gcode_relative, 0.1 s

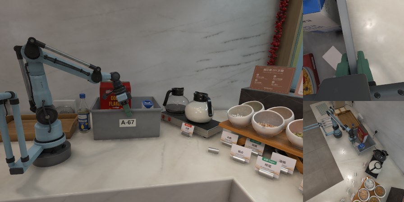R 354 129 1054, 34 1 -94, 0 -100 -1, 17. Camera 324 -747 1362, 17 95 -26, 99 -16 3

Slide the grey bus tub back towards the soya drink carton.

G91 G1 X2.1 Y-18.8 Z0.0 A0.0 B0.0 C0.0 S0.0
